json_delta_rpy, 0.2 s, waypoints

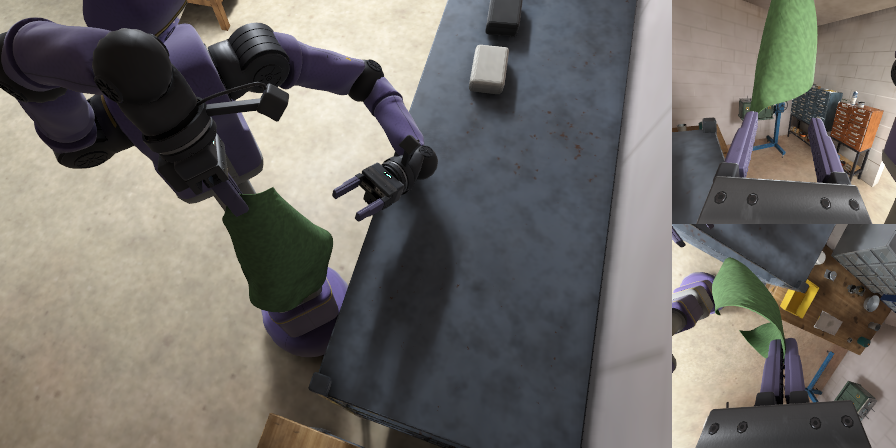R 355 46 1742, 37 12 -92, 93 -13 35, 2. L 309 197 1521, 24 -91 34, -97 -26 0, 47. Camera 644 88 2189, -42 10 -90, 43 90 -11

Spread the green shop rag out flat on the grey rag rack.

{"right": {"position": {"x": -0.1, "y": 0.1, "z": 0.1}, "rotation": {"roll": 0.0, "pitch": 0.0, "yaw": 0.1}, "grip": 0.00}, "left": {"position": {"x": 0.1, "y": -0.1, "z": 0.0}}}
